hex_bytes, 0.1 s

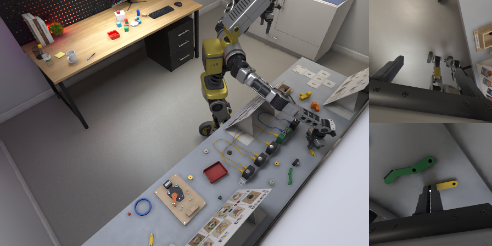R 717 1282 813, 0 100 0, 22 0 -98, 4. L 542 956 1642, 0 100 0, 12 0 -99, 110. Base. Camera 1303, -4 78 63, 100 5 0

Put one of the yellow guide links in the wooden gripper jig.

8028007B3800800800FFF800800800800800800000800800800
